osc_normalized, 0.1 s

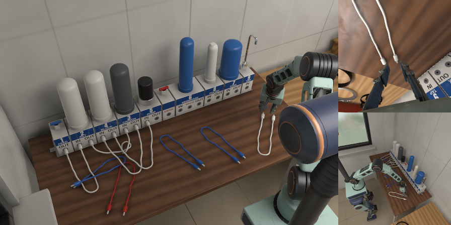R 554 -270 74, 24 -21 -95, 66 75 0, 37. Base. Camera -316 605 1298, 62 -26 -74, -39 -92 -1

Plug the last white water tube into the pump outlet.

[0.006, 0.012, -0.045, 0.000, 0.000, 0.000, 0.47, 0.000, 0.000, 0.000]
